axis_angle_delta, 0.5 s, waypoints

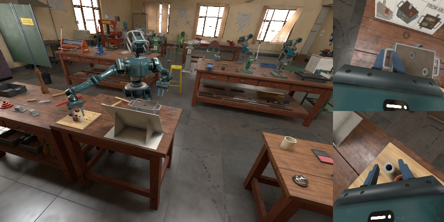R 565 -648 74, 64 16 -75, 23 -97 -1, 54. L 681 21 213, 44 -36 -82, -62 -79 1, 24. Base. Camera 1792 -458 788, -77 38 -52, 41 91 6

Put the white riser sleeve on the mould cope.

right position: 0.0 0.0 -2.3; rotation: 0.15 -0.88 0.44 0.1
left position: 0.0 0.0 0.0
base: 0.0 0.0 0.0
